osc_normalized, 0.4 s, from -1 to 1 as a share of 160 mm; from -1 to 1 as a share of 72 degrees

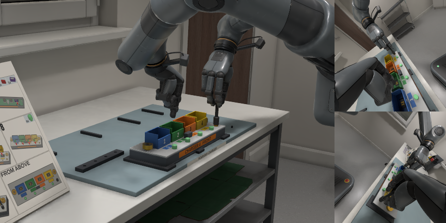R 434 -87 118, -1 -1 -100, 2 100 -1, 16, tips 17 31 124, 25 63 125, 6 64 124, -13 40 67. L 477 117 122, 0 0 -100, -9 100 0, 0, tips 24 -44 81, 23 -47 124, 6 -44 75, -13 -40 67. Base. Camera -139 1297 476, 45 -85 -26, -88 -48 4

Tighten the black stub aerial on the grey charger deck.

[0.022, -0.007, 0.001, 0.004, 0.004, 0.683, 0.65, 0.000, 0.000, 0.000, 0.000, 0.000, 0.000, 0.000, 0.000, 0.000, 0.000, 0.000, 0.000, 0.000, 0.000, 0.000, 0.000, 0.000, 0.000, 1.00, 0.000, 0.000, 0.000, 0.000, 0.000, 0.000, 0.000, 0.000, 0.000, 0.000, 0.000, 0.000, 0.000, 0.000, -0.001]
